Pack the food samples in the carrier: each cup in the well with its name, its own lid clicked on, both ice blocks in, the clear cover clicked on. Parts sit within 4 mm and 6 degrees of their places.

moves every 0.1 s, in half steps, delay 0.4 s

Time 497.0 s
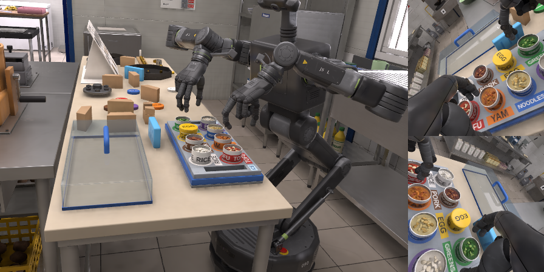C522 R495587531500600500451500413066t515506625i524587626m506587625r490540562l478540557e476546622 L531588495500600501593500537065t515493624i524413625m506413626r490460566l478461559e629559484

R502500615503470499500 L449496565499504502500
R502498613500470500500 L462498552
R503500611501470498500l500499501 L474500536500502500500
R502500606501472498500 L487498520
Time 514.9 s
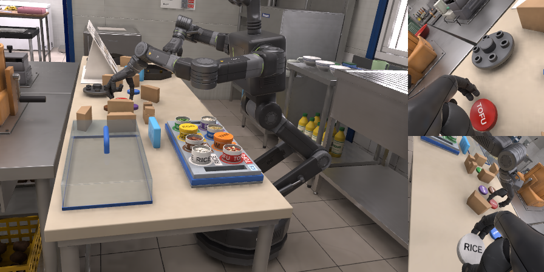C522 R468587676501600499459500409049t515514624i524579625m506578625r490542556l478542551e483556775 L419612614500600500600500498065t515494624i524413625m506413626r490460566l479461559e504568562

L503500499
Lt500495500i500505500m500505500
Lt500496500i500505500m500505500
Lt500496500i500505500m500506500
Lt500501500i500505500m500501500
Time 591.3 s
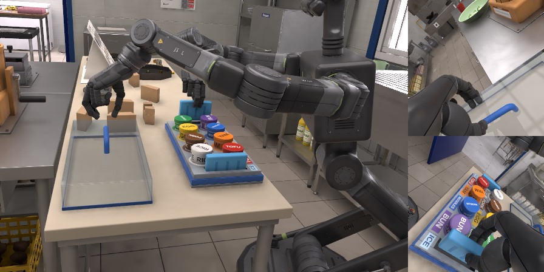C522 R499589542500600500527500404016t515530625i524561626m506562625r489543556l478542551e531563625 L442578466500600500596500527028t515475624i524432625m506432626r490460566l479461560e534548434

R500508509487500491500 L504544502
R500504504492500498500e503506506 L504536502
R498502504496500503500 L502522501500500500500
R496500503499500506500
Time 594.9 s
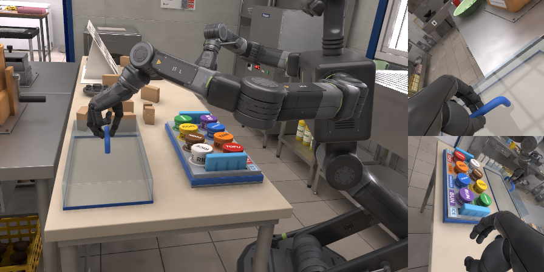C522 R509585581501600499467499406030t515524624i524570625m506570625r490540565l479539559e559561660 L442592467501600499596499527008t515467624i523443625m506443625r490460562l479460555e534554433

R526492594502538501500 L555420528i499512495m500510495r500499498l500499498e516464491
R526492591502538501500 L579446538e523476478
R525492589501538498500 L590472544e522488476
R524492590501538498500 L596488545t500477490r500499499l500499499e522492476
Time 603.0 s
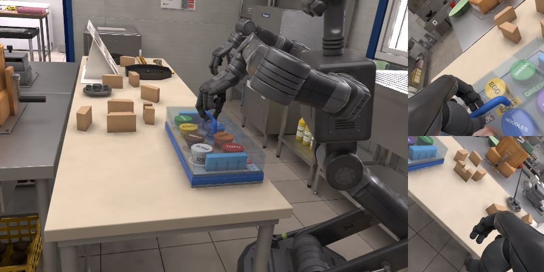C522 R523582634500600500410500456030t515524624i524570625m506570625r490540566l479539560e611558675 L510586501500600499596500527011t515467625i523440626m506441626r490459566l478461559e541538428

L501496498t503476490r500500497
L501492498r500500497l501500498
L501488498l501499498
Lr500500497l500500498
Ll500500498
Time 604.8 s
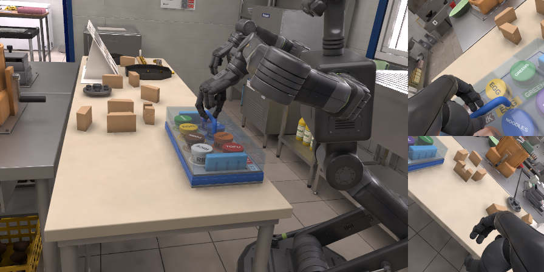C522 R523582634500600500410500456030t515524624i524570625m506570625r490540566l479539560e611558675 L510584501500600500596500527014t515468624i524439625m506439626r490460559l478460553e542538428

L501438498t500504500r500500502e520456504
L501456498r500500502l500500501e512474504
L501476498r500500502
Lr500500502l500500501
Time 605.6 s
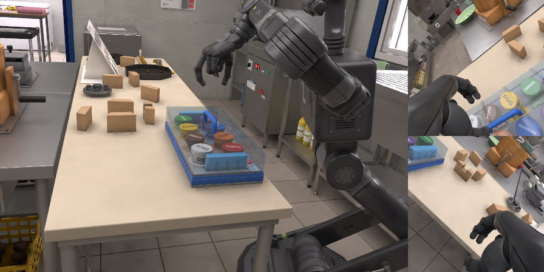C522 R523582634500600500410500456030t515524624i524570625m506570625r490540566l479539560e611558675 L511560501500600499596500527050t515486624i524421625m506421626r490460564l479461559e547524430

hold
hold
hold
hold
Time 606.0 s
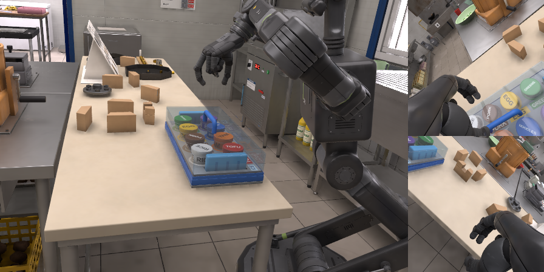C522 R523582634500600500410500456030t515524624i524570625m506570625r490540566l479539560e611558675 L510560501500600499596500527050t515486624i524421625m506421626r490460566l479461560e547524430

hold
hold
hold
hold
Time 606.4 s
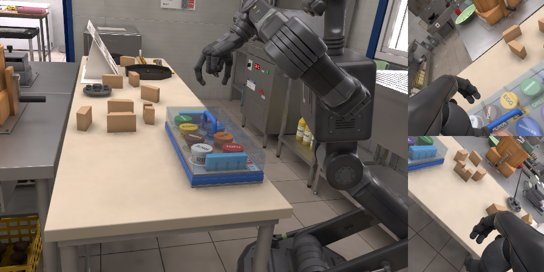C522 R523582634500600500410500456030t515524624i524570625m506570625r490540566l479539560e611558675 L510560501500600499596500527050t515486624i524421625m506421626r490460566l479461560e547524430

done
